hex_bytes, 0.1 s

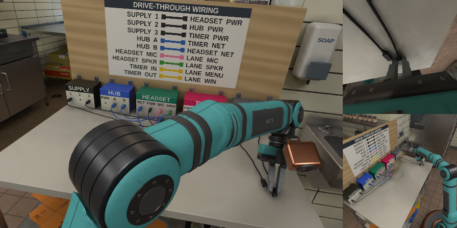R 337 473 480, -10 87 -49, 98 0 -21, 12. Base. Camera 490, 3 46 89, 100 -6 0

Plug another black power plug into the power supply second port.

800800800800800800FFF800800800
